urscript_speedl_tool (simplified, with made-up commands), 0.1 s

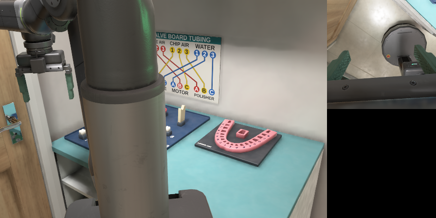R -327 287 784, 0 100 0, 100 0 9, 110. Base. Camera 595, -1 40 92, 100 4 0

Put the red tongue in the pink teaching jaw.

speedl(in_tool([0.001, -0.007, 0.002, 0.00, 0.00, 0.00]), a=5)
rq_move(0)
set_base([0.043, 0.110, -0.30])
